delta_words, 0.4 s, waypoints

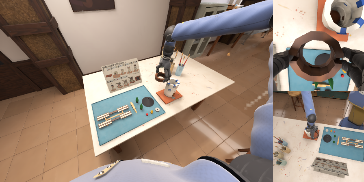R 232 533 674, -1 100 0, 45 0 -89, 103, tips 0 -68 177, 15 58 178, -15 58 178. Base. Head -3 47. Camera 784, 0 74 68, 100 0 0

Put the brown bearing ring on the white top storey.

R right 79 up 7 near 9 tipaway 0 close 15t500525500i500481499m500482499 B500500500 E501500
